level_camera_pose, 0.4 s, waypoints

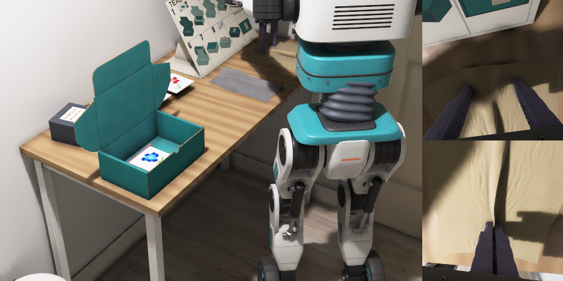R 351 1093 2132, 0 100 0, 59 0 81, 2. L 223 1093 2228, 0 100 0, 59 0 81, 69. Base. Camera 1106, 0 57 82, 100 0 0
R588773783500600500559500581002 L556773807500600500559500581069 B500500500

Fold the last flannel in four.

R588775783500600500559500581000 L555774807501600500559499581059
